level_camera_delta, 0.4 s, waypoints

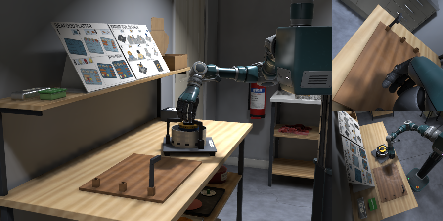R 107 372 1759, -2 100 1, -43 0 -90, 34, tips 15 22 125, 21 71 126, 4 71 126, -12 72 122, -28 74 109. Base. Camera 1390, 0 19 98, 100 0 0

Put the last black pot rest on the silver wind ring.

R461503397500450501501t500500500m500500500l500499500 B500500500
